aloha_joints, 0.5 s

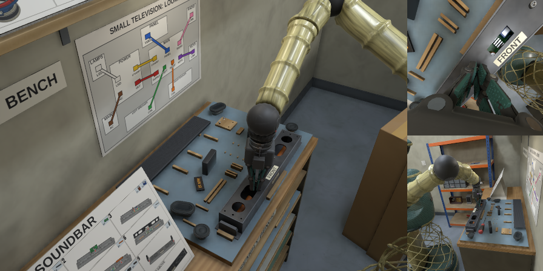R joints 121 34 55 119 107 65 163, 626 -79 87, 0 0 -100, -100 -1 0, 8. Torso joints 570. Base. Camera 631 727 897, 15 -77 -62, -98 -18 -1
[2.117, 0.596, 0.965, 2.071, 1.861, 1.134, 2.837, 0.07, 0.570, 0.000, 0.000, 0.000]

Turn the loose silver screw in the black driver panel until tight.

[2.115, 0.598, 0.967, 2.073, 1.859, 1.135, 2.817, 0.20, 0.570, 0.000, 0.000, 0.000]
